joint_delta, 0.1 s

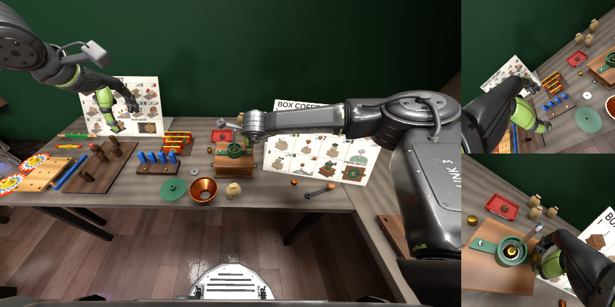R joints 100 22 -110 97 -121 74 -83, 551 -72 114, 0 0 -100, 97 -24 0, 16, tips 13 31 124, 23 63 125, 6 62 125, -10 42 56, -22 42 51. L joints 123 67 -95 114 85 -82 47, 458 288 323, 0 0 -100, -100 2 0, 75, tips 15 -2 125, 24 -92 125, 7 -92 126, -10 -40 66, -21 -39 60. Torso joints 369. Base. Head 0 47. Camera 103 2 558, 69 0 -73, 0 -100 0

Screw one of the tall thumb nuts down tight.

R483411519400566669695485t503517495i499492497m500493497r500499501l500500500 L500500500500500500500501t500500500m500499500r500500500l500500500
